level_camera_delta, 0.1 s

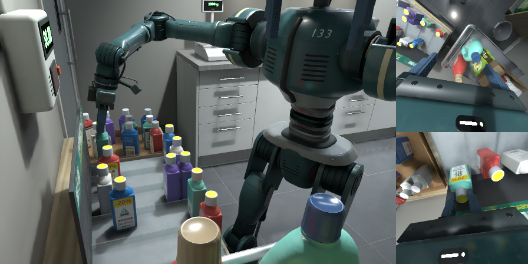R -284 361 807, -23 97 -8, 32 0 -95, 26. L 151 49 422, 0 100 0, 67 0 -74, 110. Base. Camera 529, 1 42 91, 100 -1 0

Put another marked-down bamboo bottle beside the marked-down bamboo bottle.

R504490499500500500491 L500500500
